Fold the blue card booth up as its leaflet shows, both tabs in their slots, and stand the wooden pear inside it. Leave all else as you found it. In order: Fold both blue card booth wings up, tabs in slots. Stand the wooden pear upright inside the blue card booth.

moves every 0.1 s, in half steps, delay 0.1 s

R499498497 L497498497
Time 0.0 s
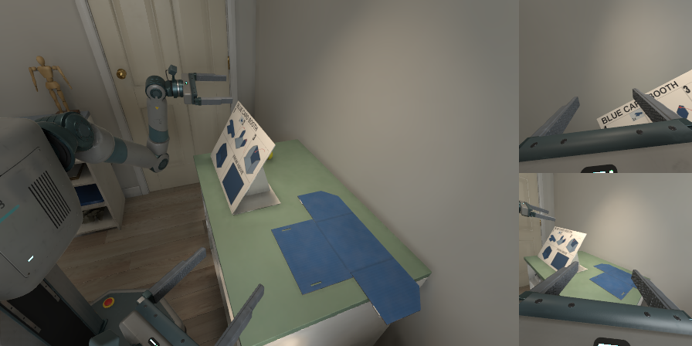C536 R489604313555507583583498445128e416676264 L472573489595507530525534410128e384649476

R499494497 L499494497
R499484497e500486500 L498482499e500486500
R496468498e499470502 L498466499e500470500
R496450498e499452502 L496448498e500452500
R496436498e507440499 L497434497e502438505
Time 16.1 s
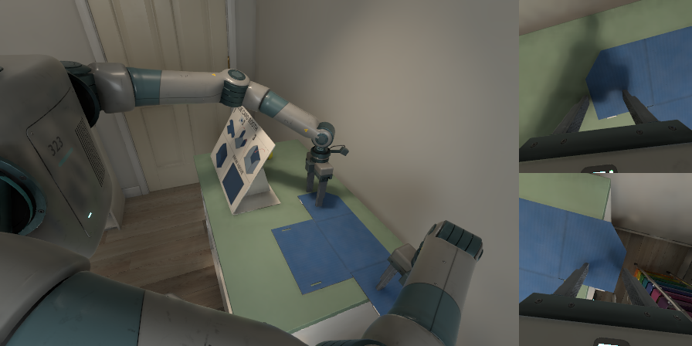C536 R590658323498600507542507409080e526585264 L557658424503600494521493403081e478560449

hold
hold
R498498503 L499502494
R495498509 L500500490
R494498513 L502500484
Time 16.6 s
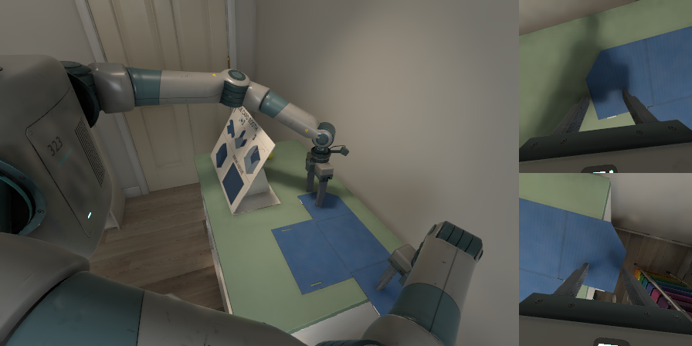C536 R590659323498600507542507409080e526585264 L557658423502600494522494403081e478561449

R493498515 L503500480
R494496511
R495494506 L500498487
R497490508503500492500 L502492488499500492500
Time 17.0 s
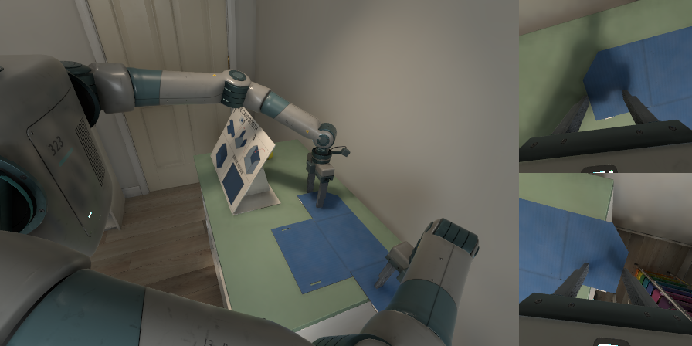C536 R590659325498600506542506409080e526585265 L558658422502600495522495403082e479560448

R497484508507500485500 L500486490501500483500e487484523
R495476506513502474500 L500478490504500472500e473466540
R494470508518502468500 L500468490506498464500e465460551
R493462509521502463500 L499462489507498459500
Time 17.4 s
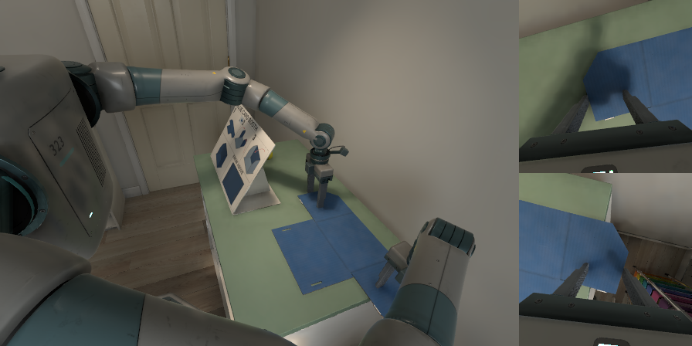C536 R590657325504600508541505409081e525585260 L558657422508600497522495403082e477558451

R493456512521504463500 L500456484507496459500
R494452518516514474500 L506450482505486468500
R497446523510526485500 L513446480502474481500
R498444529505524494500 L514444476499476492500
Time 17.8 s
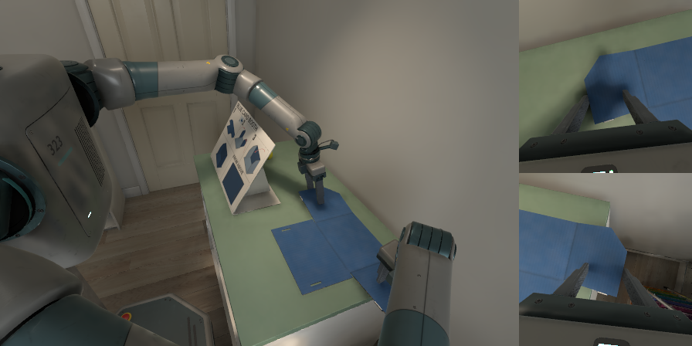C536 R590651325524596516539505408080e522587247 L558652421528596502524495403081e472551459

R494444531 L514442473
R489442537502506504500 L513442464495494503500
R484442543500500510500 L514442457493500509500
R479444552496498518500 L515444448490502515500
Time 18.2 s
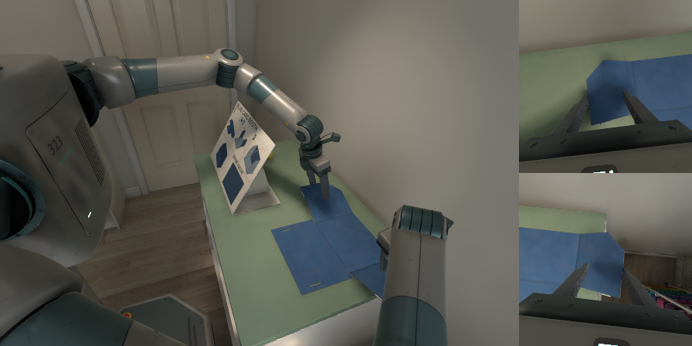C536 R590643329528595513530505405081e523585249 L560643419530595506534495406082e473546457

R477452558494494521500 L519450441492504519500
R473460566491494524500 L522458433493506522500
R473466566489494524500 L522466431494506523500
R473470566487496523500 L522470431496504525500
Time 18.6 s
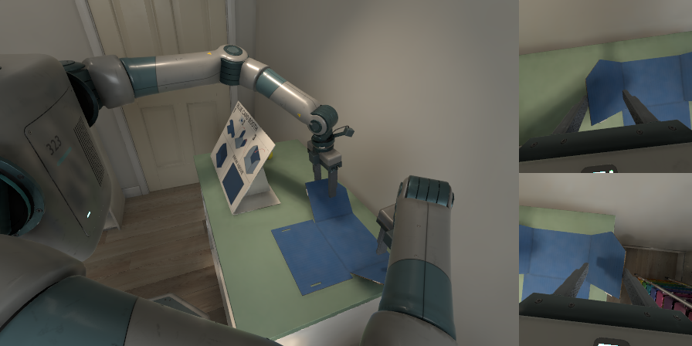C536 R587635336519598510531504405080e527580259 L562635411521598503534496406081e478543450

R473474563487498520500 L518474432497504523500
R475478557488498516500 L514478440497502520500
R478484547490498513460 L511482450498502516460
R485486532494500508460 L508486468500500510460
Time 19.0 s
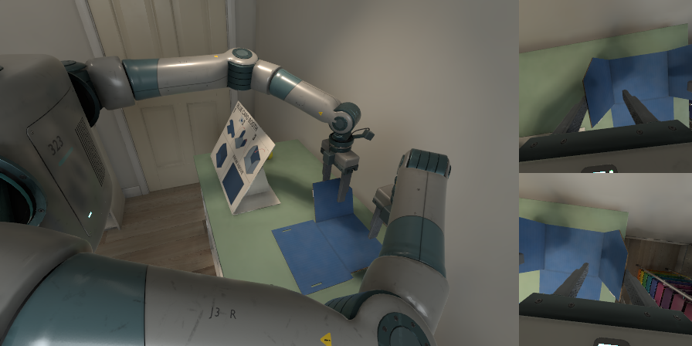C536 R584631347506600503532501405077e530573277 L566631400507600501532499405081e487544435

R492488517498500503460 L505490481499500504460
R495490506499500502460 L501492493500500500460
L498492499500500500500
hold
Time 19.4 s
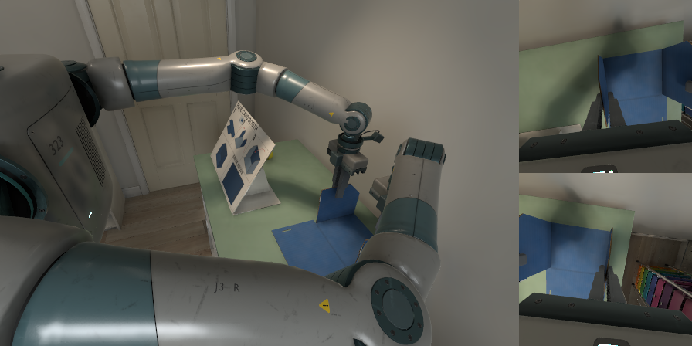C536 R583630350503600501532500405002e530572280 L567630397503600501532500405002e488544432

R497496500 L497496500
hold
hold
R492494497502500494506 L492494497502500494506
R485488496504500488500 L485490496504500488500
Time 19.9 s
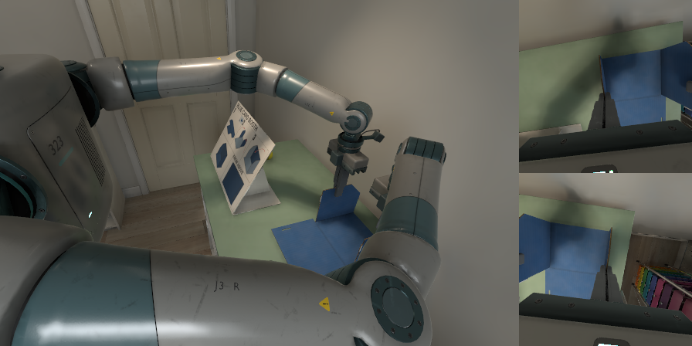C536 R583630350503600501532500405002e530572280 L567630397503600501532500405002e489543432

R476484491507500478500 L475484493507500478500e479462539
R467482490511500470500 L467480490511500470500e474454546
R458482485513500464500 L459480488513500464500
R452486483514500460500 L451484484515502461500
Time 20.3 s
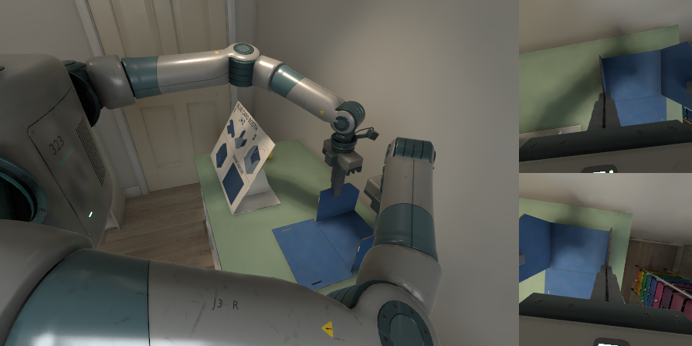C536 R580628349513599504532500405002e530574273 L565628397513599504532500405002e486538438

R450488483516500457500 L450488483515502458500
R447490483515500456500 L445492482516500457500
R447494483516500454500 L445496482516500457500
R445496482516498454500 L445498482516500457500
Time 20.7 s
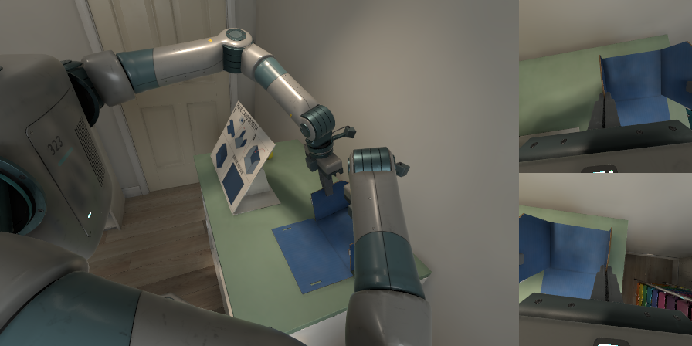C536 R573626347534593511532500405002e527580259 L558626394535593512532500405002e481531445

R447502481516498457500 L445504482515500458500
R445506482514500463500 L445508479514500463500e504522501
R444514481 L445516479509500476500e508524493
R445518482503500490500 L445520479503500492500e507518495
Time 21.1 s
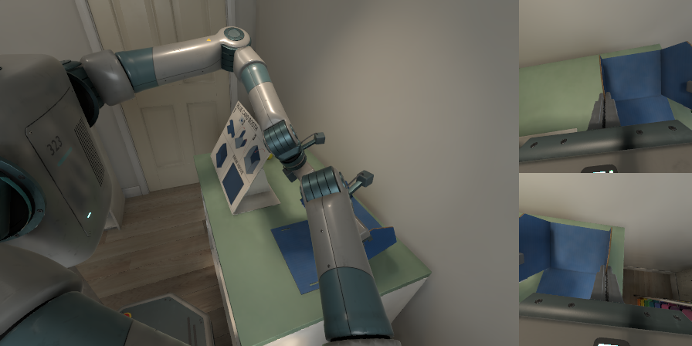C536 R565626344555582519532500405002e522586248 L549626392555581519532500405002e479532447

R444524481498500506500 L445528479497500508500e503514500
R444534481492498519500 L442538480493500522500e500512503
R441544481488498531500 L442548480489500530500e499512504
R444550481487500536500 L444552481487500536500e498512506
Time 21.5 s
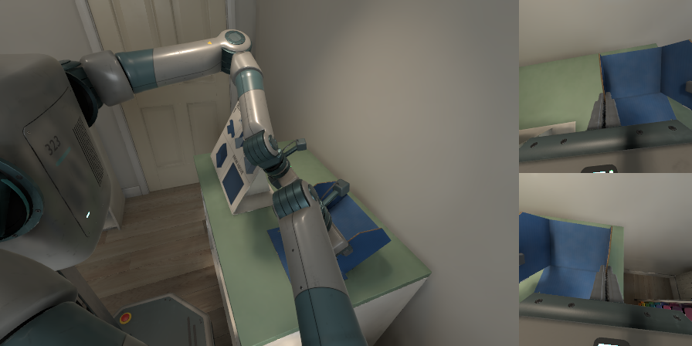C536 R556629341557580520532500405003e520590244 L540628388558579519532500405003e480534446

R445556482485500539500 L447558483486500540506e499516504
R450562483485500542500 L451562484486500540500e500518503
R451566484485500542500 L454566484485500542500e502522501
R458568485486500540500 L460566486486500537500
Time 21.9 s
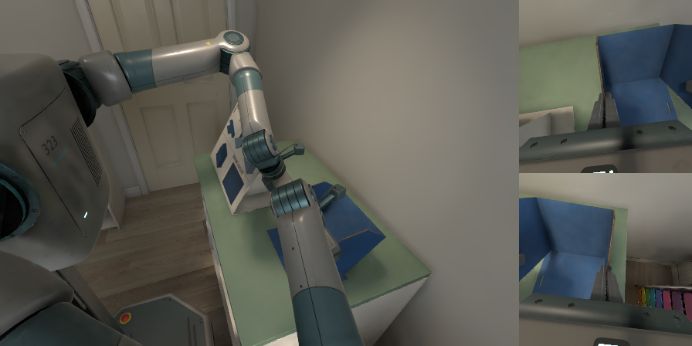C536 R549633339546587515532500405002e520590245 L532634386545588515532500405003e480534447

R463566486487500536506 L462562487487500533500
R464562487489500530500 L463560489489500527500
R467554490494500513500 L469552491496500512500
R476544491501500498500 L476542491501500498500
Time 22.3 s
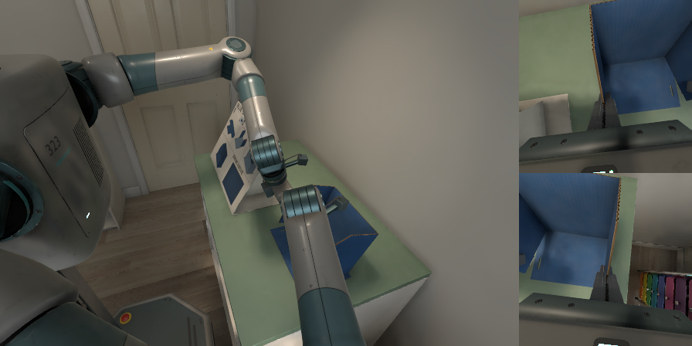C536 R543642337531594511532500405002e519592246 L527643384531594510532500405003e480539447

R484532495502500494500 L487530494502500494506
hold
R496512499499500502500
hold
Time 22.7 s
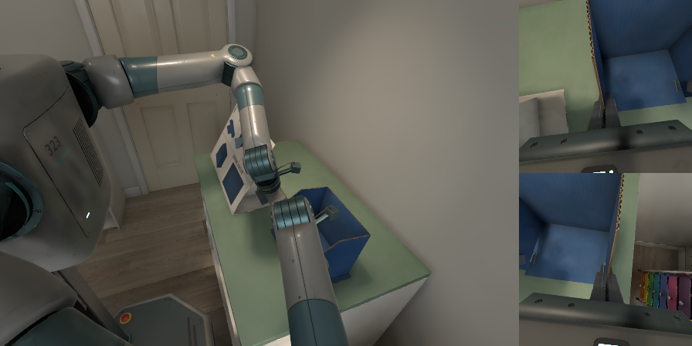C536 R540647336534593512532500405003e517596244 L524647383534593512532500405003e481543446

R497506500 L497504500
hold
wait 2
R496510499500500497500 L496510499502500497500
R494516498502500491500 L494516498503500490500e506514492
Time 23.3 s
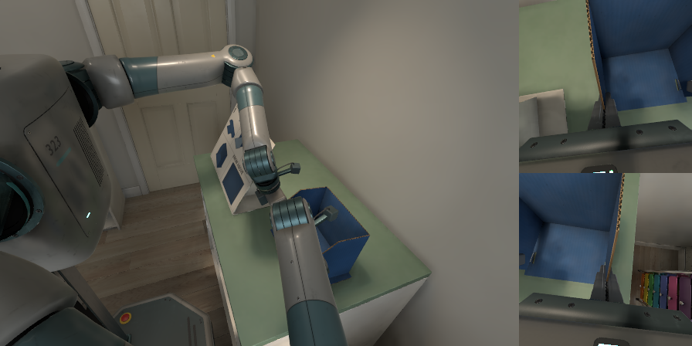C536 R540647336534593512532500405002e516596244 L524648383534593511532500405003e481543447

R491518498504500488500 L494520498506500487500
R491516498504500488500 L494518498504500488500
R491516498502500491500 L494516498503500490500
R493516499502500494500 L494516498503500492500
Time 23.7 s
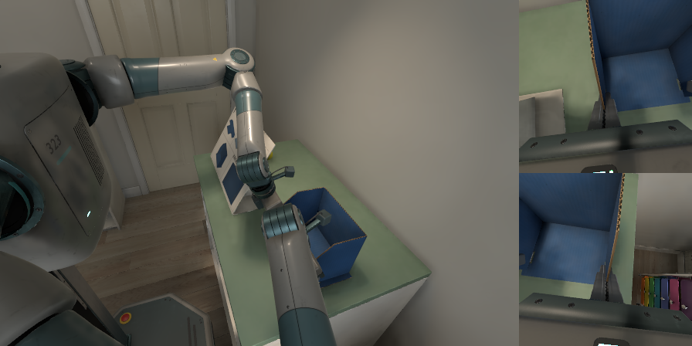C536 R540650335540590514532500405002e514598242 L524650383540591514532500405003e482545445

R496514499501500496500 L496516499
R497514500 L496514499
L497514500
R497512500 L497512500
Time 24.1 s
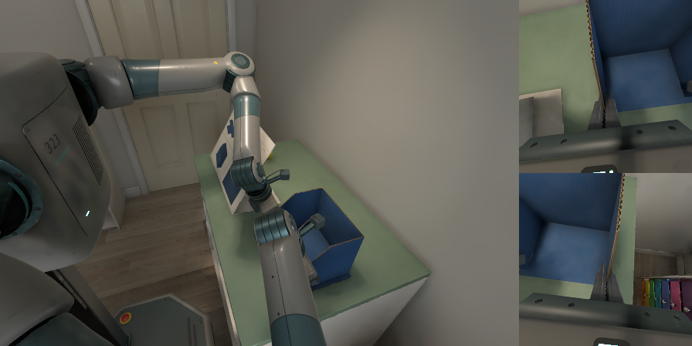C536 R539651335544589515532500405002e513599241 L523651383544589515532500405003e482548445

R497506500 L497506500
R497498500 L497500500
R497490500 L497492500
R497484500 L497484500
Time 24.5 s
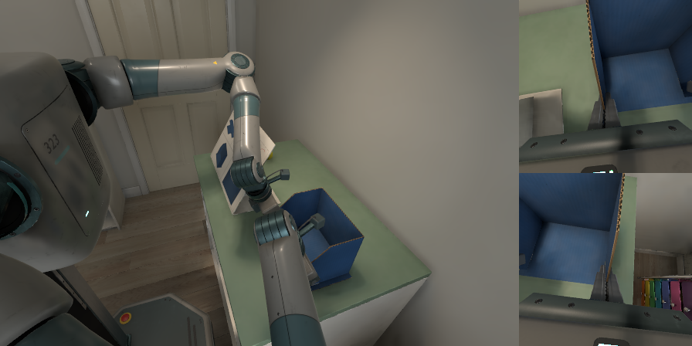C536 R539651335544589515532500405002e513599241 L523651383544589515532500405003e482548445

R497482500
L498486499500500500500
hold
hold
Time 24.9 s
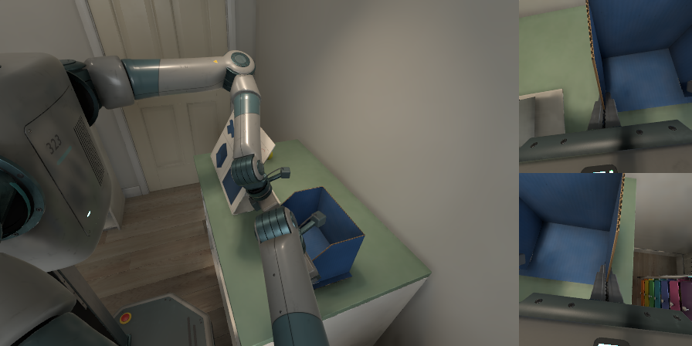C536 R539649335543589514532500405002e513598241 L523649383543589515532500405003e482547445

hold
R499506502500500500490 L499506502500500500490
R499512502500500500532 L497512500500500500532
R497512500 L497512500
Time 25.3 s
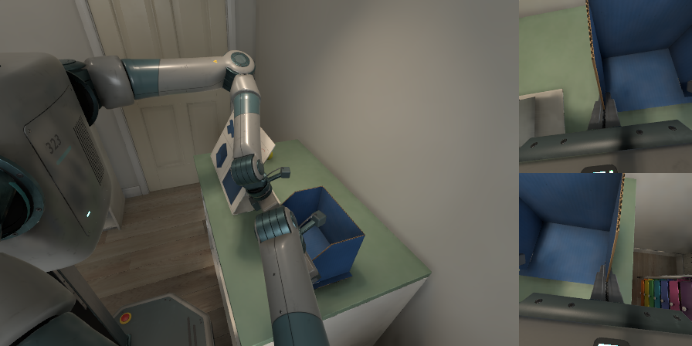C536 R539649335543589514532500405002e513598241 L523650383543589514532500405002e482547445

hold
hold
hold
hold
hold
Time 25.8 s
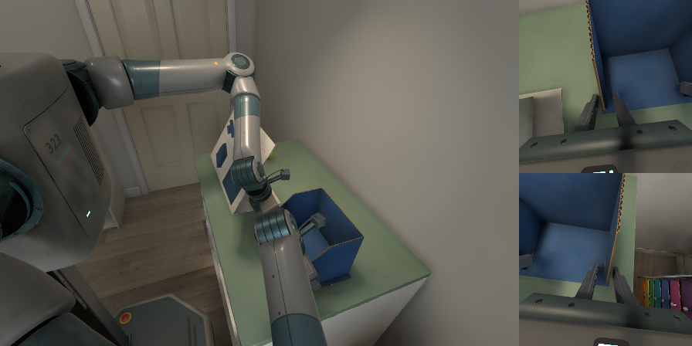C536 R539651335543589514532500405034e513599241 L523651383543589515532500405035e482548445

R490478497500500500516 L487476497500500500540e502480501
R478456493e506494502 L477450494500500500540e499460502
R466426488499500502500e519474502 L461416492500500500540e494436508
R458406485 L449392493499500502540e486416514
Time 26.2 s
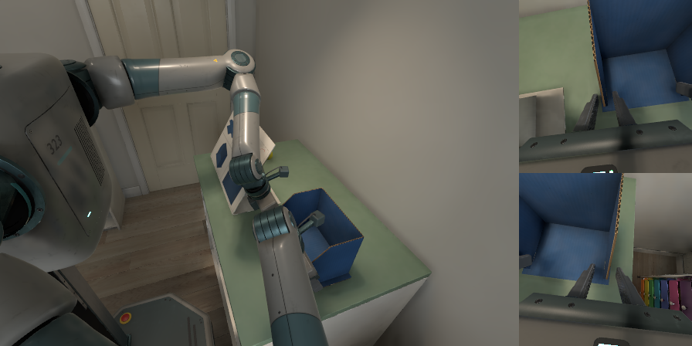C536 R538647335543589515532500405050e513599241 L522647382543589514532500405035e482546445

R460392483498500506500e538434507 L442374500499498504540e477404520
R462386483497500508500e548410507 L440364508498498506540e465394528
R477382484497500510500e555380505 L443362521498498506540e452390538
R492382484494500513500e553362501 L445362533497498508522e435388550
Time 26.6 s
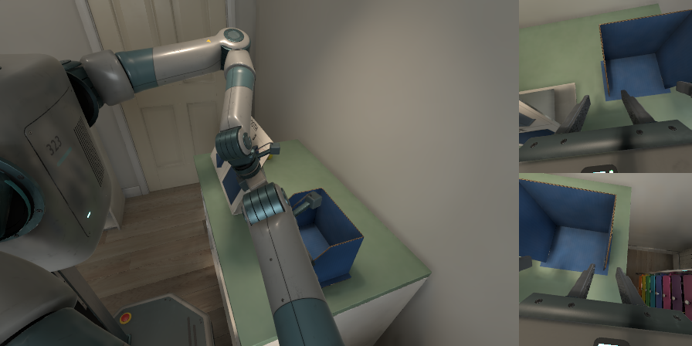C536 R532631332541590514532500405050e518591242 L513628382542590514533499405088e479532448

R521390483492500517500e543360491 L452364551498498509500e416394561
R546402483492500519500e528382487 L455368566497498510500e399402573
R575426483491500521500 L463376583497498510500e381416582
R593450482493500522500 L470386596496498512500e369434588
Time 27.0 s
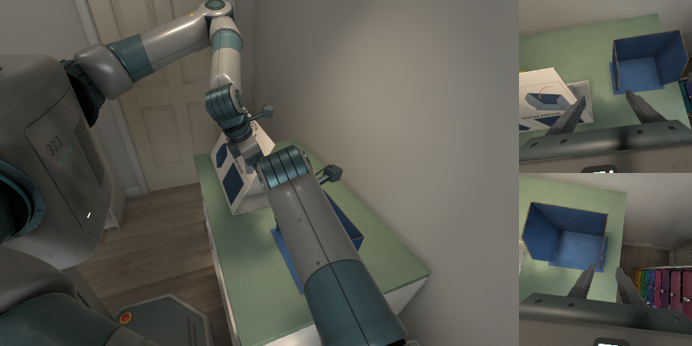C536 R535615330533594511532500405050e525570241 L506608391538592513533500406097e468515457

R605478476494500521500 L479398611496496512500e364456588
R609500472495500519500 L485410621494496513500e364476584
R609520466495500516500 L491424631494496513500e369492578
R605532461494500513500 L494436636494496513500
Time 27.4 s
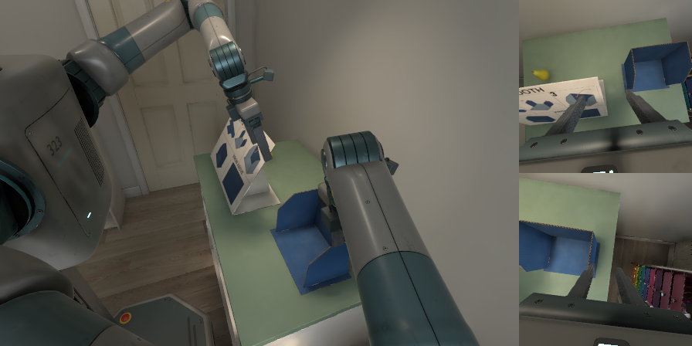C536 R551612326522597508532500405050e526563238 L504592408532594511535499406097e447506471

R596540453496500512500 L496452643496496512500
R584542449495500509500 L501464646496496512500
R563536450497500508500 L504476649496496512500e421532542
R543526455 L506488650494496513500e438532533
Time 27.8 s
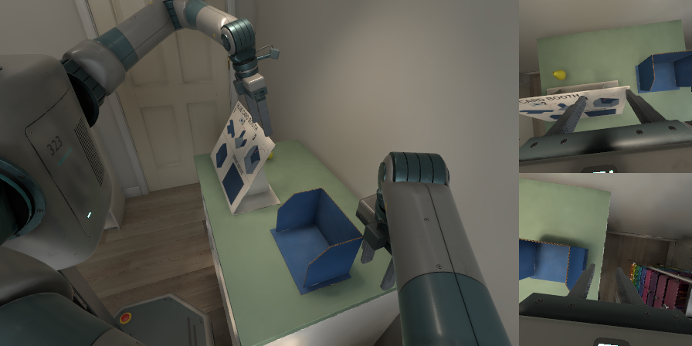C536 R566618319514599505532500405050e525564237 L504585430525596509537499407097e429509482

R523514467 L507502651494496513500e450534527
L509514650496496512500e464536523
L510528648496496512500e478538518
L511540644498496512500e492536514
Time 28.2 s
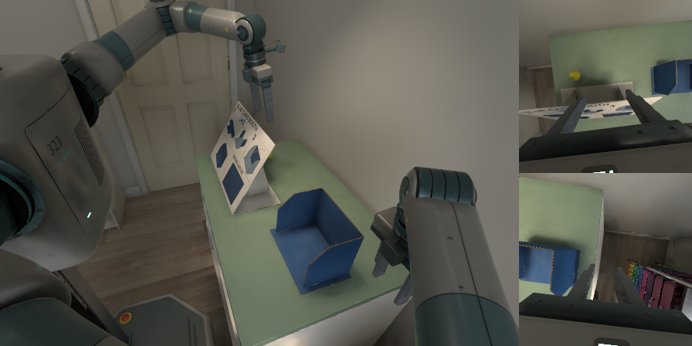C536 R570621314513599505532500405050e524565235 L507586456517598505539498408097e418515488

L511554641498496512500e503536510
L511568634498496512500
L513580625497496510500
L512594614497498510500
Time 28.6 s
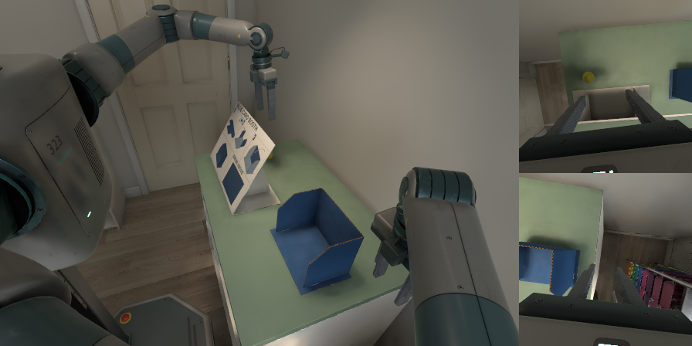C536 R570621314513599505532500405050e524565235 L509594475511599504540499408097e418520489

L512608601498498509500
L510620587499498507500
L509624569501498506500
L507620549499498504500e546552493
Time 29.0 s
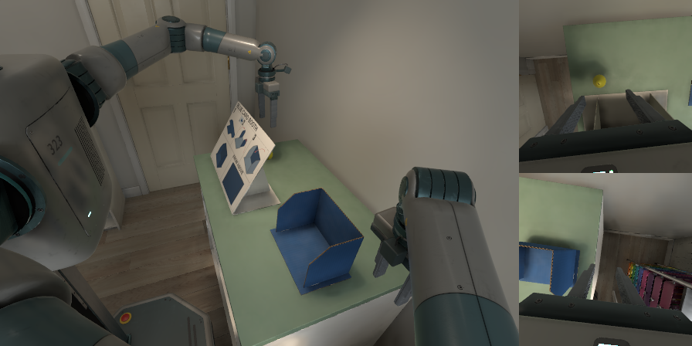C536 R570621314513599505532500405050e524565235 L511610491505600501541499409097e422527490

L505602529500498503500
L503580515
L502550504
hold
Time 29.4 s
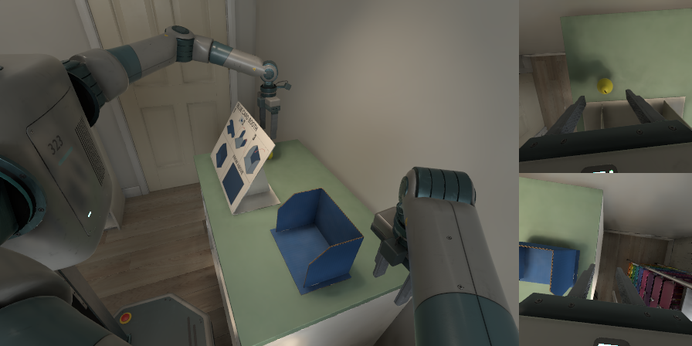C536 R570621314513599504532500405050e524565235 L513626496503600501542500409097e428535489

hold
hold
hold
hold
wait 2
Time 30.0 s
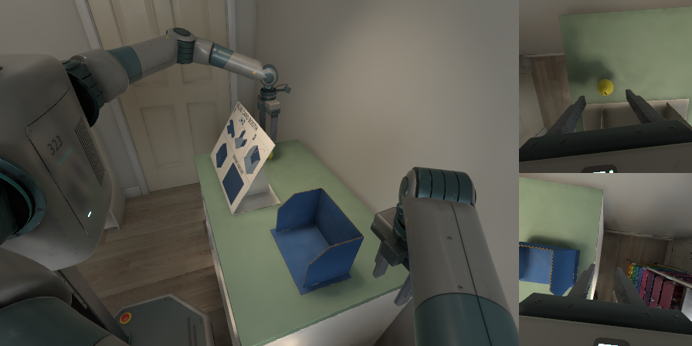C536 R570621314513599505532500405050e524565235 L513628496503600501542500409097e428536489

R500498497 L498496496
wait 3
L498522499
L500550500
L500584500
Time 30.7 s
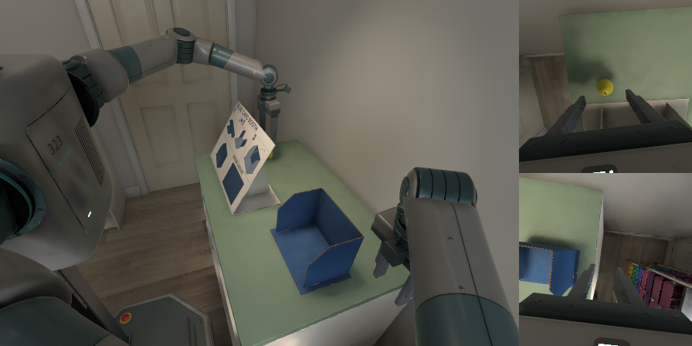C536 R570621314513599505532500405050e524565235 L513629496504600501542500409097e428536489

L502602501
L500606500
L501598498
L498578499
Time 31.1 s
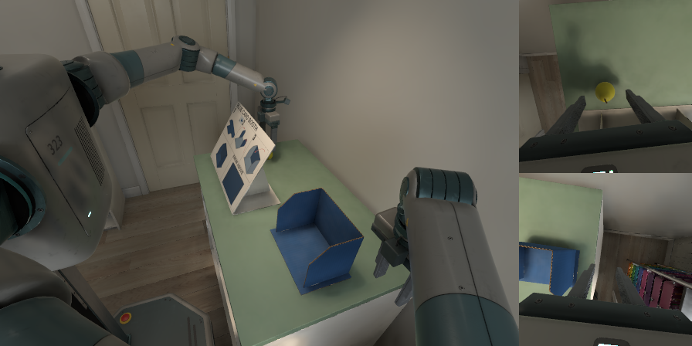C536 R570621314513599504532500405050e524565235 L513645496503600501542500409097e433545488

L498556499
L498532499
hold
hold
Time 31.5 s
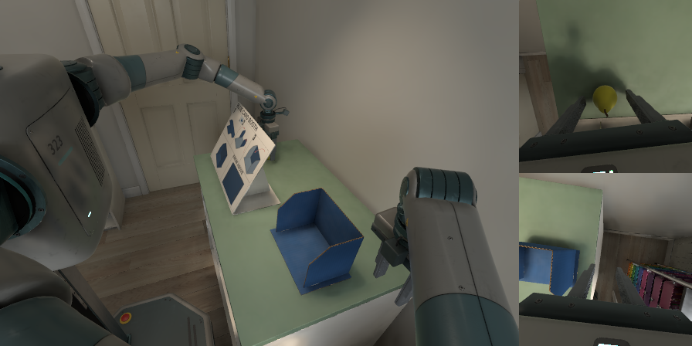C536 R570621314513599505532500405050e524565235 L513654496503600501542500409097e434549487

L498500499500500500460
L498500499500500500460
L498498499500500500460
L498498499500500500482
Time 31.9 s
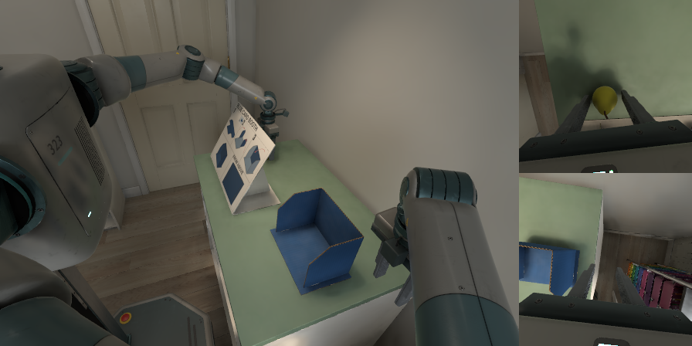C536 R570621314513599505532500405050e524565235 L513655496503600501542500409060e434549487

hold
hold
L498476496500502500490e504484498
L499450494500502500490
L502416484500504500490
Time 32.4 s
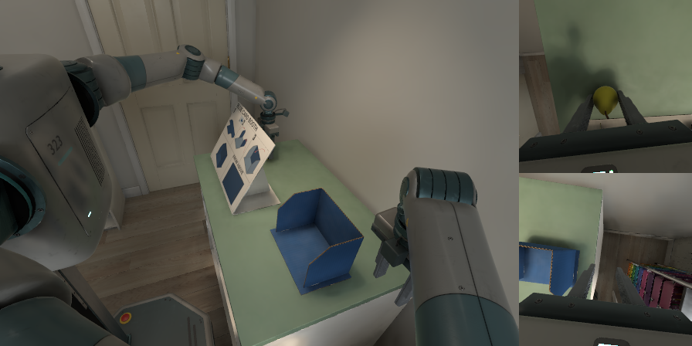C536 R570621314513599504532500405050e524565235 L513654496503600501542500409057e434549487

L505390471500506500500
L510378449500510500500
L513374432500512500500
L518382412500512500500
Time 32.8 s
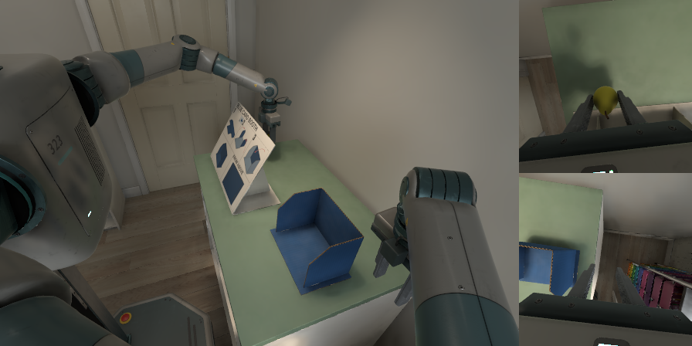C536 R570621314513599504532500405050e524565235 L514638492504600501539500408057e432541488

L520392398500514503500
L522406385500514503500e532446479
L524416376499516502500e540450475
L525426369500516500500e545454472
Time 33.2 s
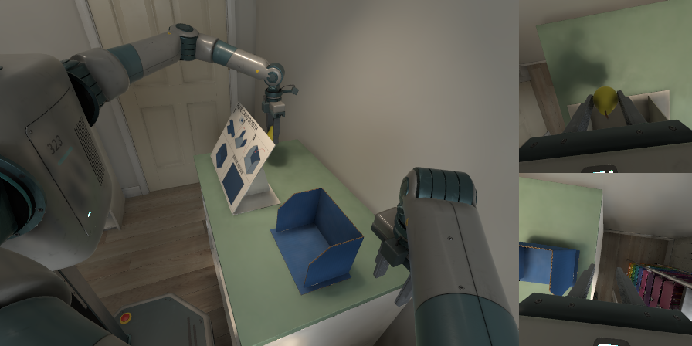C536 R570621314513599504532500405050e524565235 L517622476503600501532500405057e432533487

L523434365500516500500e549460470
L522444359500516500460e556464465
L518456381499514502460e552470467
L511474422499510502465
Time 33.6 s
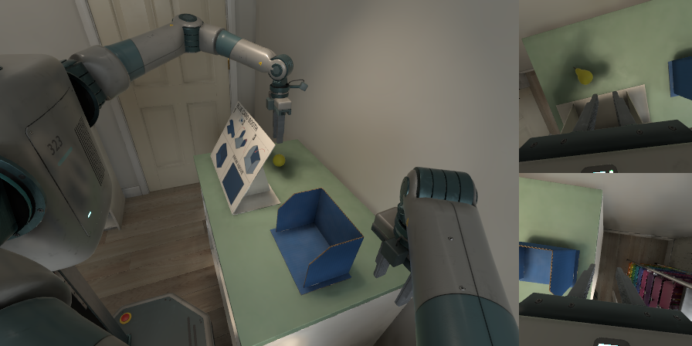C536 R570620314513599505532500405050e524565235 L521612456504600502523501403020e439525483

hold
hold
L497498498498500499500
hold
